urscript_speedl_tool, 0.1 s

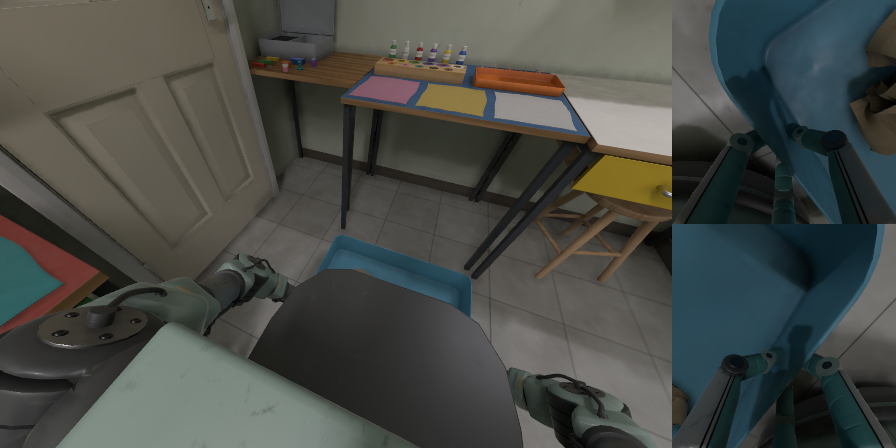R 324 955 123, 0 100 0, -39 0 -92, 0, tips 0 -9 146, 5 5 146, -6 5 146. L -74 956 291, 0 100 0, 39 0 92, 0, tips 0 10 146, 5 -4 146, -6 -4 146. Base. Head 22 48. Camera 1046, 0 75 67, 100 0 0

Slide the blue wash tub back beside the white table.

speedl(in_tool([-0.002, -0.002, -0.014, 0.00, 0.00, 0.00]), a=5) # right
rq_move(223) # right
set_thumb([0.000, 0.000, 0.000]) # right
set_index([0.000, 0.000, 0.000]) # right
set_middle([0.000, 0.000, 0.000]) # right
speedl(in_tool([0.002, 0.001, -0.009, 0.00, 0.00, 0.00]), a=5) # left
rq_move(218) # left
set_thumb([0.000, 0.000, 0.000]) # left
set_index([0.000, 0.000, 0.000]) # left
set_middle([0.000, 0.000, 0.000]) # left
set_base([0.000, 0.000, 0.00])
set_head([0.00, 0.00])
